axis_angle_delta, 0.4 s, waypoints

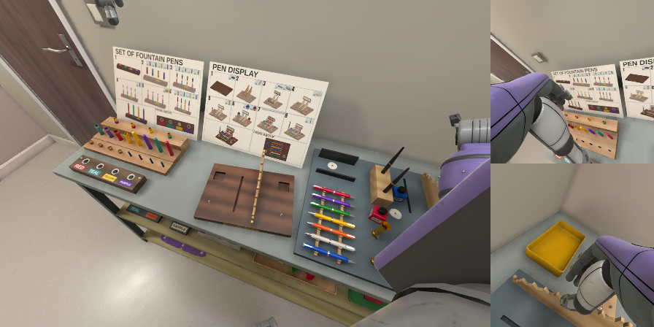R 188 -705 124, 12 -8 -99, -56 -83 0, 22, tips 15 28 124, 21 65 125, 4 65 125, -12 66 121. L 574 31 504, 0 0 -100, -100 0 0, 96, tips 15 12 123, 21 -106 124, 4 -106 125, -13 -107 122. Base. Head -21 50. Camera 100 -28 590, 60 -23 -77, -36 -93 0

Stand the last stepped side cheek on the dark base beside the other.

right position: 0.0 -0.1 -1.3; rotation: -0.49 0.15 -0.86 1.0; gripper: 2.2; thumb: 0.0 0.0 0.0; index: 0.0 0.0 0.0; middle: -0.1 0.0 0.0
left position: 0.0 0.0 0.0; rotation: -0.42 -0.90 0.09 0.1
base: 0.0 0.0 0.0
head: 0.1 -0.1
